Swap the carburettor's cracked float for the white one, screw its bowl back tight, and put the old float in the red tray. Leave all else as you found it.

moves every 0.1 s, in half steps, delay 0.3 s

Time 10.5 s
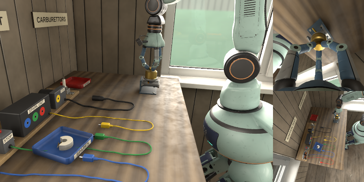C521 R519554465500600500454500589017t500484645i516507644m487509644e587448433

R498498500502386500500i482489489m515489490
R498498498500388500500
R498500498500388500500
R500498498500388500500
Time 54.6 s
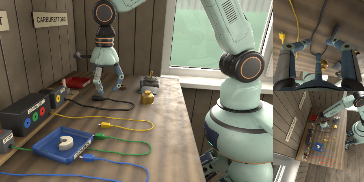C521 R472564415500600501531499595050t500467647i528516647m471516646e550462429

R472500394500494500500
R474500394498494500500
R473500392498494500500
R474502396498494502500
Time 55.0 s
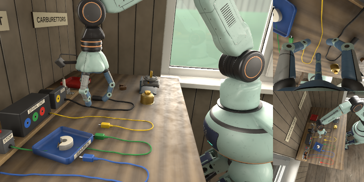C521 R466564389501600501527499596050t500467647i528516647m471516646e541470418

R474506402498494502500
R477510410
R485518435498496500500
R491524463498494500500
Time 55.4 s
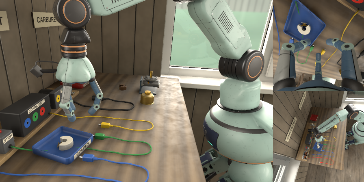C521 R460564366500600500523500597050t500467647i528516647m471516646e534481406

R495516484
R498506494
hold
hold
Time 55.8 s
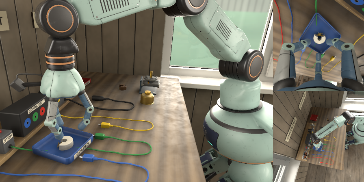C521 R458568356500600500520500598050t500467647i528516647m471516646e531488400

hold
R490508503500508500500
R482518505500514500500
R486528505500512500500
R496530502
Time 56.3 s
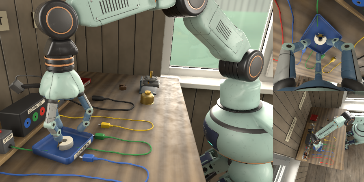C521 R457568356500600500520500598050t500467647i528516647m471516646e531488400

R500528500
R500520500
R500514500
R500508500
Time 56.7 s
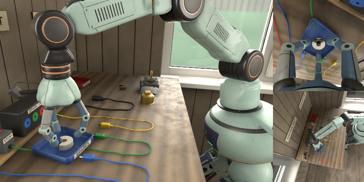C521 R455573357500600500528500596050t500467647i528516647m471516646e529492399

R500504500
hold
Rt500505500i496498500m504498500
hold
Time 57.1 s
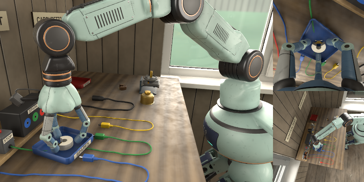C521 R455577357500600500527500596050t500467647i528516647m471516646e528493399

Rt500505500i496498500m504498500
Rt500505500i496498500m504498500
Rt500505500i496498500m504498500
Rt500502499i498499499m501499499
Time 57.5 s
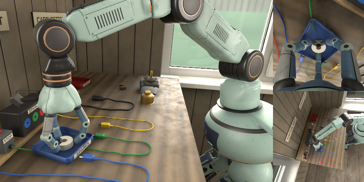C521 R455577357500600500527500596044t500471647i526515647m474515646e528493399

Rt500504498i494496498m506497498
Rt500505497i493495497m507496497
hold
Ri493496497
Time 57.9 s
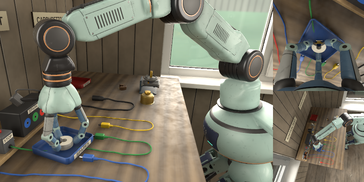C521 R455577357500600500527500596040t500474647i524514647m475514647e528493399

hold
hold
R500490500
R500478500
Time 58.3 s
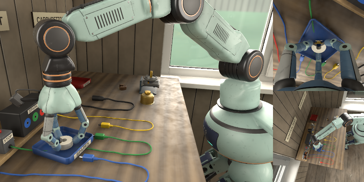C521 R455577357500600500527500596038t500474646i524514646m476514646e528493399

R500466500
R500456500
R502440502502502500500
R505426508502506500500
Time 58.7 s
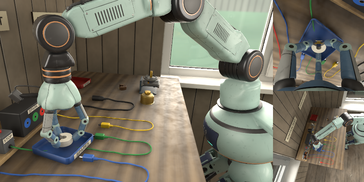C521 R455574357500600500527500596038t500474646i524514646m476514646e529492399

R516418527500508500500
R530418550500508500500
R544442577500508498500
R553474592500508498500
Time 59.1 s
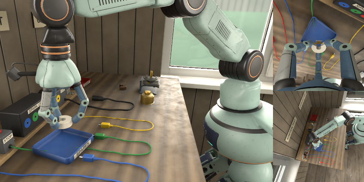C521 R456558359500600500531500595038t500474646i524514646m476514646e532486402

R558492600500508500500
R560498602500508500500
R560500600502508498500
R558500600502508498500
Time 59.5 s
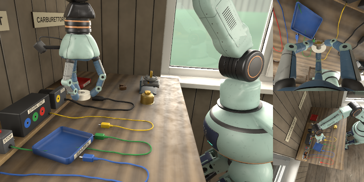C521 R466550375500600500536500593038t500474646i524514646m476514646e541472411

R558500602502508500500
R558500602500508500500
R558500600500508498500
R558500602502508498500
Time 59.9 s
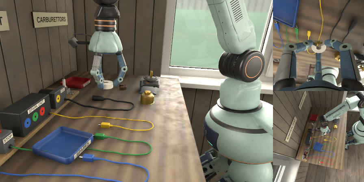C521 R479550397500600500542500591038t500474646i524514646m476514646e555460424

R558500600502508500500
R560500600502508500500
R560500602502508498500
R558500602502508498500
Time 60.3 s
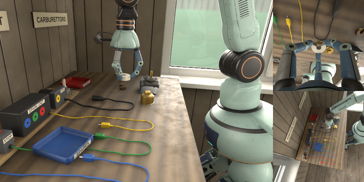C521 R493550422499600499548501588038t500474646i524514646m476514646e573451433

R556500602502508500500
R556500600502508500500
R556502598502508498500
R551506590502508498500
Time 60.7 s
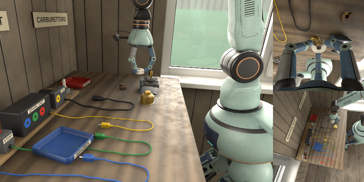C521 R505550441500600499552501585038t500474646i524514646m476514646e582449434

R535514567502508498500
R521518540502508500500
R510514521
R503506508
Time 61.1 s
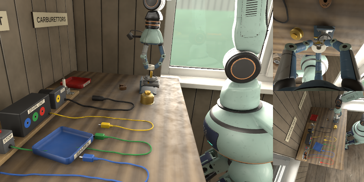C521 R517551461500600499557501582038t500474646i524514646m476514646e588448433

R500502502502500498500
hold
hold
R498502500
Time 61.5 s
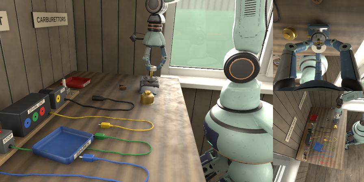C521 R519553465500600499560501580038t500474646i524514646m476514646e588448432

R498506500500502500500
R500512500
R500516500
R500520500
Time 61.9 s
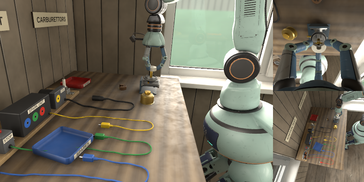C521 R519554465500600500560500580038t500474646i524514646m476514646e587448433

R500522500
R500520500
R500518500
R500514500
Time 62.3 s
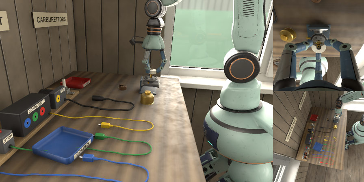C521 R519557465500600500560500580038t500474646i524514646m476514646e585448433

R500512500
R500510500
R500508500t500503499i495497498m505497498
Rt500501500i498499500m502499500
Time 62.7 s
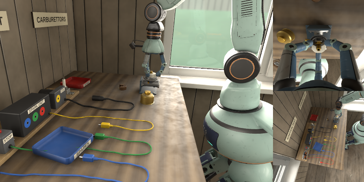C521 R519561465500600500560500580038t500474646i524514646m476514646e583448434

Rt500499500i501501500m499501500
Rt500497500i503502500m497502500
Rt500495500i504502500m496503500
hold
Rt500497500m498501500
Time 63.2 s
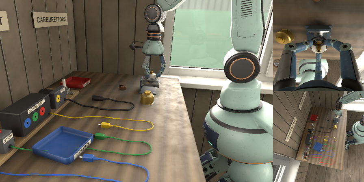C521 R519562465500600500560500580040t500473646i524514646m475514646e583449435

Rt500498500
Ri501501500
hold
Rt500499500
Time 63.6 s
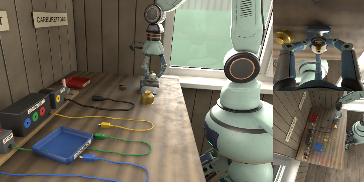C521 R519562465500600500560500580050t500467646i529517646m472516646e582449435

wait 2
R500490500
R500478500
R500466500
R500460498500492500500t500495500i504502500m495503500
R499464488500456500500
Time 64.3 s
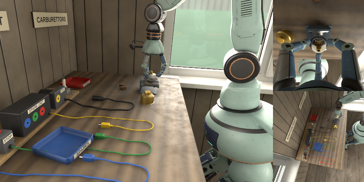C521 R519561465500600500560500580051t500467646i529517646m472516646e583449434

R496472474500416500500
R492480454500398500500t500499500
R489488441500394500500
R489496433500392500500
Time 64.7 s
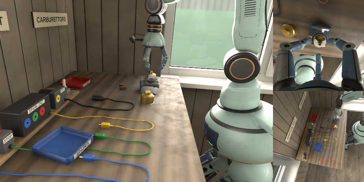C521 R518553463500600500541500591059t500462646i532518646m468519646e587448433

R489500431498394500500
R488504429498396500500
R489512431500394500500
R491528439498394500500
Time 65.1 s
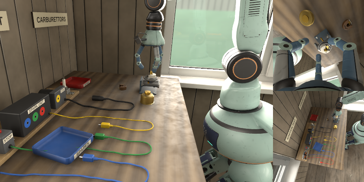C521 R516551450500600501463499593060t500462646i533519646m467519646e591447433

R492540450498394500500
R494544468498394500500
R497542482498396500500
R499536492500396502500
